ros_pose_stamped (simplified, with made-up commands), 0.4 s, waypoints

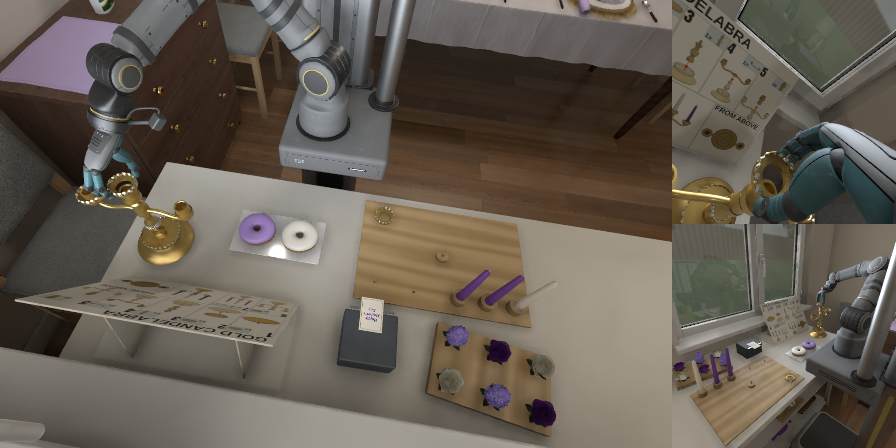R 422 -346 1041, 0 0 -100, 90 -44 0, 49, tips 13 9 105, 18 71 106, 3 70 105. Base. Camera 775 108 1597, -52 -3 -86, -15 99 5
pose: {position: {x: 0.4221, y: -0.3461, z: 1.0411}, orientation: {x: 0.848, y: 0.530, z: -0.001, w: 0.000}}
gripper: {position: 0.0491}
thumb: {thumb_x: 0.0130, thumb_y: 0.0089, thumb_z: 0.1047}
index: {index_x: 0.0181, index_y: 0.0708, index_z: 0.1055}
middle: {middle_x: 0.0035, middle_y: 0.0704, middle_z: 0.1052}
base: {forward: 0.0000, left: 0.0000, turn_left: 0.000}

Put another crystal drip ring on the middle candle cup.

pose: {position: {x: 0.4141, y: -0.3573, z: 1.0259}, orientation: {x: 0.847, y: 0.532, z: -0.001, w: 0.002}}
gripper: {position: 0.0344}
thumb: {thumb_x: 0.0138, thumb_y: 0.0189, thumb_z: 0.1036}
index: {index_x: 0.0178, index_y: 0.0650, index_z: 0.1051}
middle: {middle_x: 0.0036, middle_y: 0.0657, middle_z: 0.1043}
base: {forward: -0.0001, left: 0.0001, turn_left: 0.000}
